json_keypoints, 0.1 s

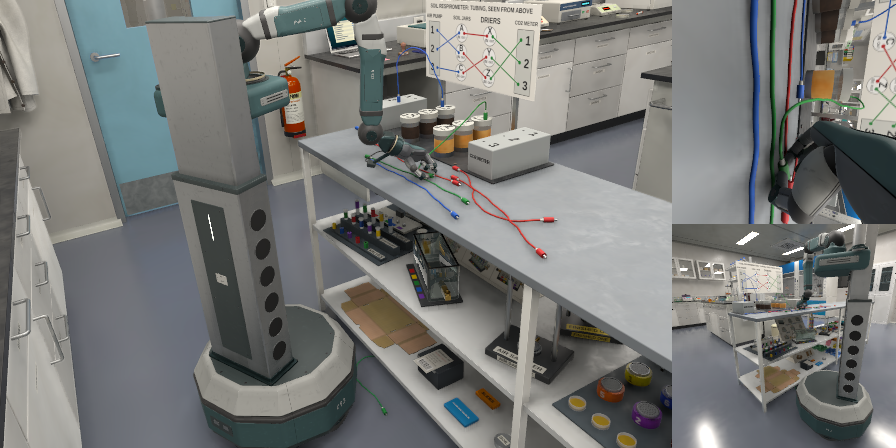R 361 -430 803, -11 -72 -69, 99 -15 0, 2, tips 17 35 106, 18 60 108, 6 44 66. Base. Camera -1040 -1136 1437, 71 55 -44, 58 -81 -8
{"arm": {"points": [374.5, -344.2, 885.0, 350.3, -428.7, 802.6, 372.2, -432.0, 802.5], "thumb": [17.5, 34.9, 105.9], "index": [18.2, 59.6, 107.5], "middle": [6.2, 44.2, 66.3]}, "base": [0.0, 0.0, 0.000]}

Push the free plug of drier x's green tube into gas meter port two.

{"arm": {"points": [374.7, -344.3, 884.3, 351.4, -429.0, 802.0, 371.1, -432.0, 801.9], "thumb": [18.0, 37.8, 104.8], "index": [18.3, 56.6, 106.3], "middle": [6.2, 44.3, 66.9]}}
